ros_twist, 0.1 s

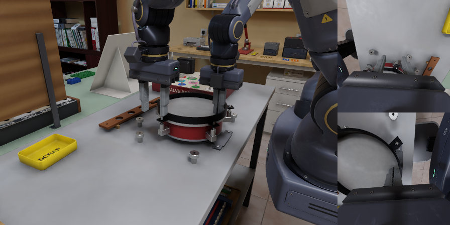R 334 12 98, -1 -1 -100, -100 0 1, 3. L 441 192 142, 0 0 -100, 100 0 0, 44. Base. Camera 142 644 369, 45 -79 -40, -87 -50 1

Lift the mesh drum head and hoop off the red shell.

right_twist: {linear: {x: -0.002, y: -0.018, z: 0.183}, angular: {x: 0.00, y: 0.00, z: 0.00}}
right_gripper: {position: 0.000}
left_twist: {linear: {x: 0.000, y: 0.000, z: 0.000}, angular: {x: 0.00, y: 0.00, z: 0.00}}
left_gripper: {position: 0.044}
cmd_vel: {linear: {x: 0.000, y: 0.000}, angular: {z: 0.00}}
